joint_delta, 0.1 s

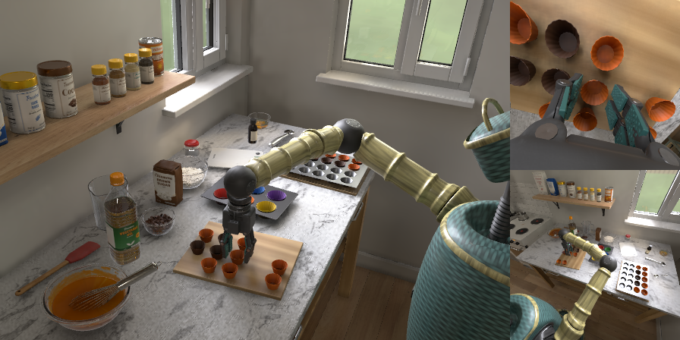R joints 107 8 88 92 107 90 -23, 657 216 52, 0 0 -100, -96 -28 0, 52. Torso joints 436. Base. Camera 18 1096 913, 49 -73 -48, -82 -57 4

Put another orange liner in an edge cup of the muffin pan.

R499500499501499499501500 B500500500
